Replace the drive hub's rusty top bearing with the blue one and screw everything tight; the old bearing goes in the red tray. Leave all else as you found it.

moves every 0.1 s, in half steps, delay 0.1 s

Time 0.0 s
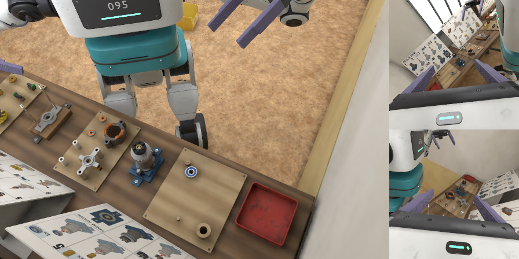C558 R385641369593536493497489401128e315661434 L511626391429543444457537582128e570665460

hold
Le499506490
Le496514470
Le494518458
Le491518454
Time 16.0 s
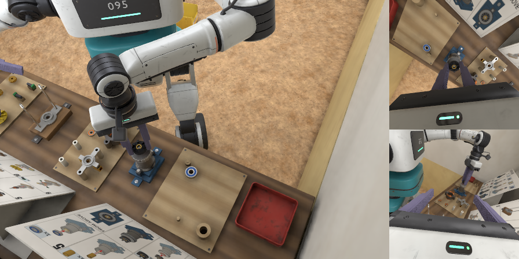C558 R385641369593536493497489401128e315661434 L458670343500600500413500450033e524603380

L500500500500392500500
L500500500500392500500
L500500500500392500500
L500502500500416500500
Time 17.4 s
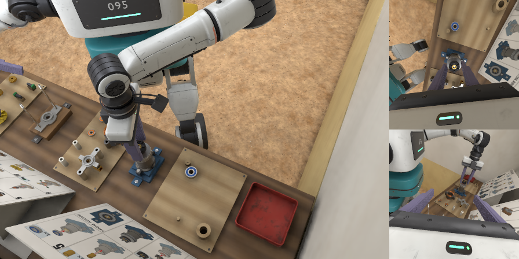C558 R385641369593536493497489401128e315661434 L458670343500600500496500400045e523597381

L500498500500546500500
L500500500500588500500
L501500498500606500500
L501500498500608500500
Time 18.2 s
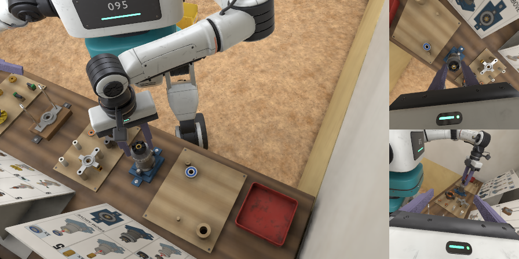C558 R385641369593536493497489401128e315661434 L458670343500600500401500486045e524604379

L500500500500608500500e501508498
L500502500500608500500
L500500500500608500500
L500500500500608500500
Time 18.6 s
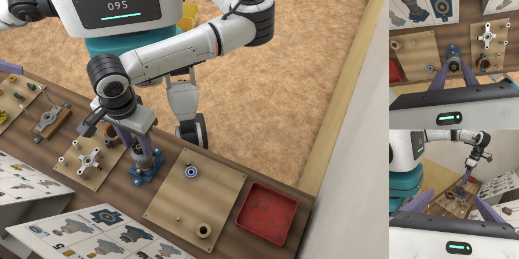C558 R385641369593536493497489401128e315661434 L458670343500600500423500563045e524607378

L500500500500608500500
L500500500499608502500
L500500500499608502500
L500500500500608500500
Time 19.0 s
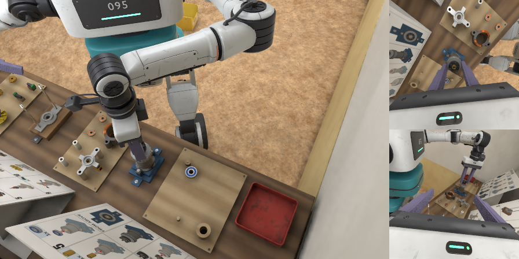C558 R385641369593536493497489401128e315661434 L458670343500600500494500600045e525610378

L500500500500608500500
L500500500500608500500
L500500500500608500500
L500500500500610500500
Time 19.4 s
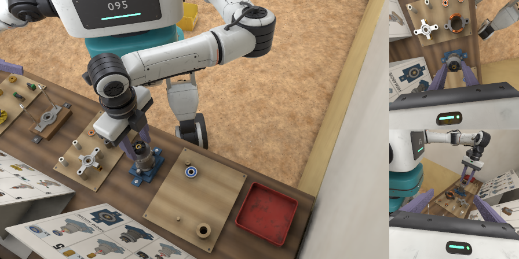C558 R385641369593536493497489401128e315661434 L458670343500600500570500572045e524613377

L500500500500608500500
L500502500500608500500e498502499
L500502500500608500500
L500500500500600500500
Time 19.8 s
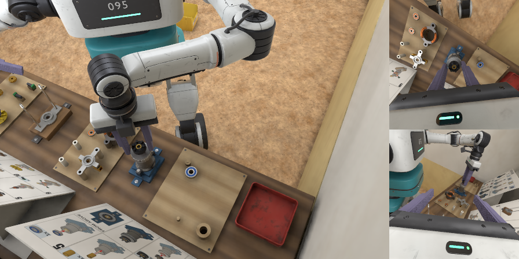C558 R385641369593536493497489401128e315661434 L458670343500600500600500497045e524614377

L500500500500562500500
L500498500498522499500
hold
L500500500
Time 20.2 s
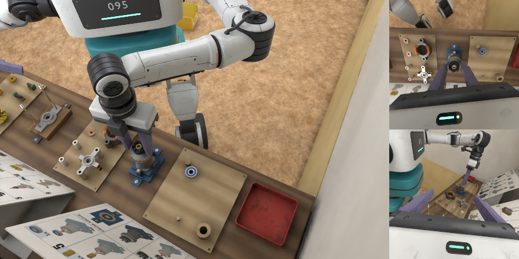C558 R385641369593536493497489401128e315661434 L458670343500600500595500469045e524614377

L500500500500500500460
L500500500500500500460
L500500500500500500460
hold
L500500500502500501465
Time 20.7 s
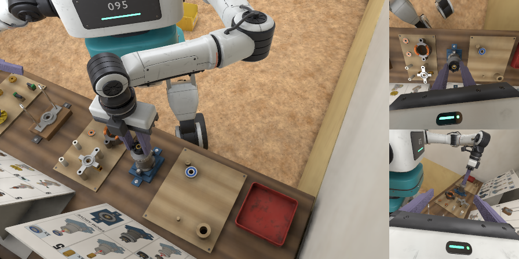C558 R385641369593536493497489401128e315661434 L458670343500600500595500469033e524614377

hold
L500500500500492500500
L500500500500452500500
L500500500500412500500
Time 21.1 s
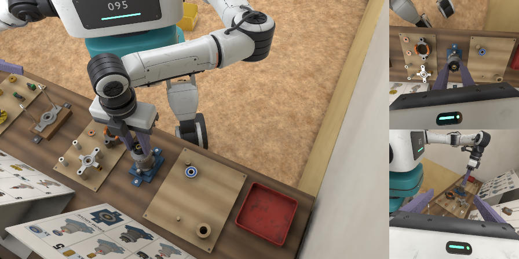C558 R385641369593536493497489401128e315661434 L458670343500600500599500484032e524614377

L500500500500396500500
L500500500500392500500
L500500500500392500500
L500500500500392500500
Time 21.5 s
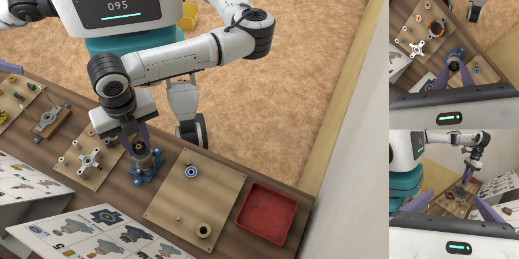C558 R385641369593536493497489401128e315661434 L458670343500600500579500561032e524613377

L500500500500392500500
L500500500500392500500e503486504
L500500500500390500500
L500500500500390500500
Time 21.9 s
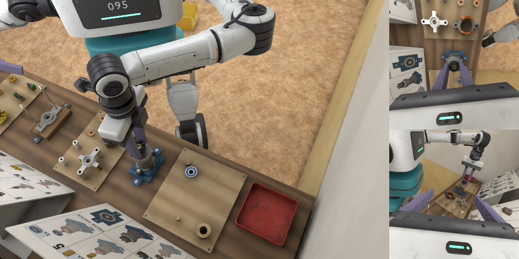C558 R385641369593536493497489401128e315661434 L458670343500600500508500600032e524610378

L500500500500392500500
L500500500500392500500
L500500500500392500500
L500500500500392500500
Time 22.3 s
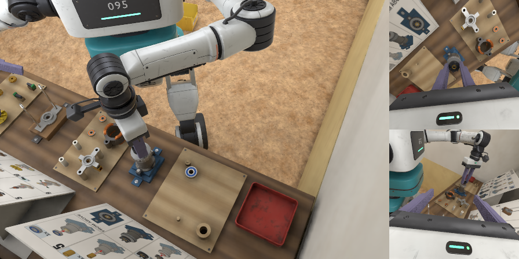C558 R385641369593536493497489401128e315661434 L458670343500600500432500574032e524608378

L500500500500392500500e499478506
L500500500500392500500
L500500500500392500500
L500500500500392500500
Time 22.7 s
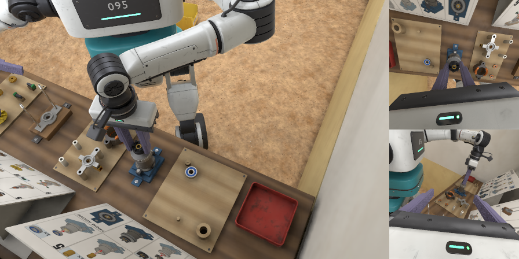C558 R385641369593536493497489401128e315661434 L458670343500600500400500500032e524604379

L500500500500392500500
L500500500500390500500
L500500500501390498500
L500500500501392498500
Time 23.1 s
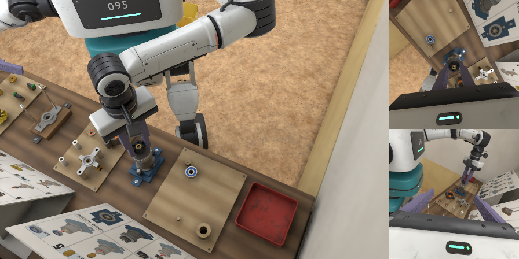C558 R385641369593536493497489401128e315661434 L458670343500600500433500426032e523601380

L500500500500392500500
L500500500500400500500
L500500500500438500500
L500500500500478500500
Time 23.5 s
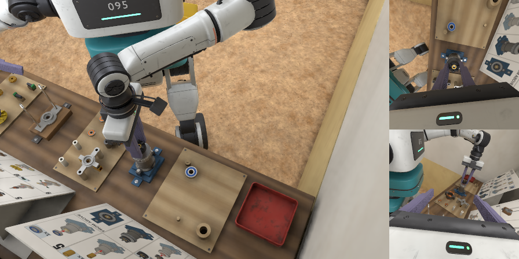C558 R385641369593536493497489401128e315661434 L458669343500600500494500400032e523597381

hold
hold
L500500500500500500514
L500500500500500500513
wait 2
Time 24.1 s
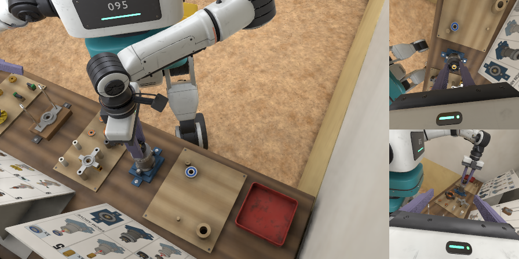C558 R385641369593536493497489401128e315661434 L458669343500600500496500400038e523597381

hold
hold
L500500500500508500500
L500500500500546500500
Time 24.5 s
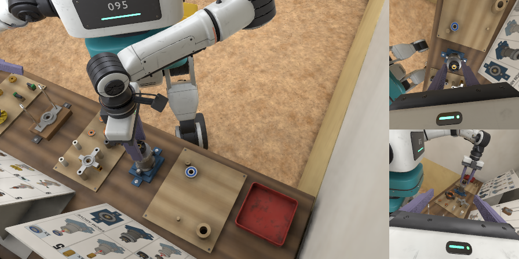C558 R385641369593536493497489401128e315661434 L458669343500600500493500400045e523597381

L500500500500586500500
L500500500500604500500
L500500500500608500500
L501500498500610500500
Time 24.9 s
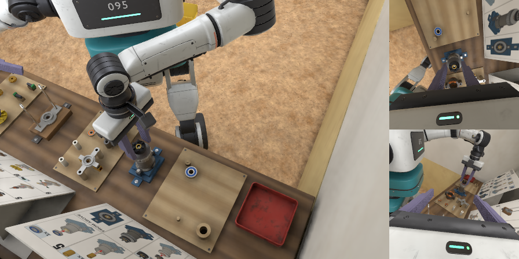C558 R385641369593536493497489401128e315661434 L458669343500600500428500430045e524601380

L500502500500608500500
L500500500499608502500
L500500500500608500500
L500500500500608500500e499508497
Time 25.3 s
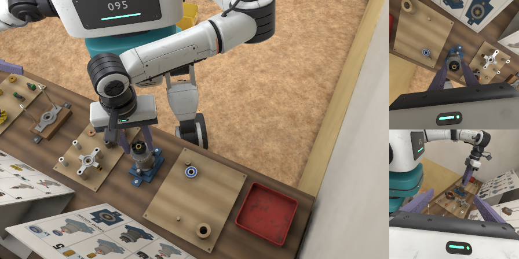C558 R385641369593536493497489401128e315661434 L459669343500600500400500506045e524605379

L500502500500608500500
L500500500500608500500
L500500500500608500500
L498500499499608502500
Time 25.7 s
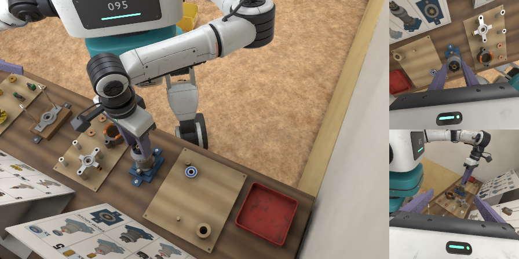C558 R385641369593536493497489401128e315661434 L458670343500600500437500578045e524608378

L500500500499608502500
L502500501500608500500
L500500500500608500500
L500500500500608500500
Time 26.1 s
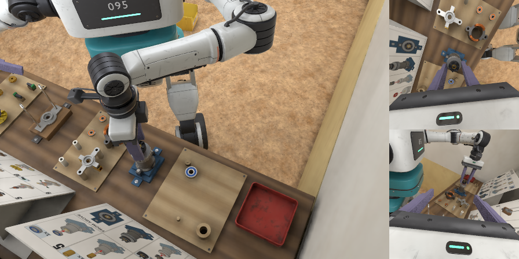C558 R385641369593536493497489401128e315661434 L458670343500600500515500599045e525611378

L500500500500610500500
L500500500500610500500
L500500500500608500500
L500500500500608500500
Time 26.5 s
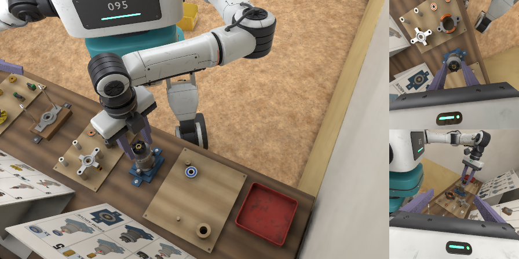C558 R385641369593536493497489401128e315661434 L459669343500600500583500556045e525613377

L500502500500608500500e498502499
L498500499500608500500
L498498499500600500500
L500500500500562500500
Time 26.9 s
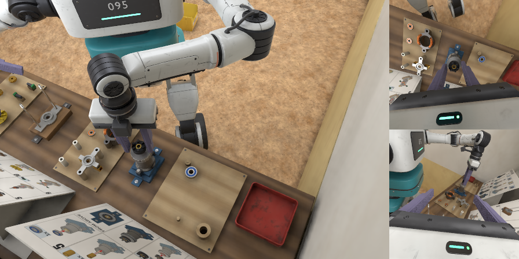C558 R385641369593536493497489401128e315661434 L458669343500600500598500479045e524614377

L502500501498522499500
hold
L500500500
L500500500500498500460
L500500500500498500460
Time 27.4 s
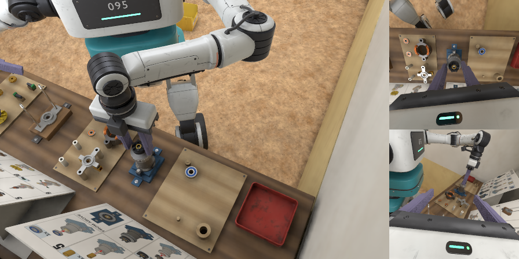C558 R385641369593536493497489401128e315661434 L458670343500600500595500469045e524615377

L500500500500500500460
hold
hold
L500500500500500500490
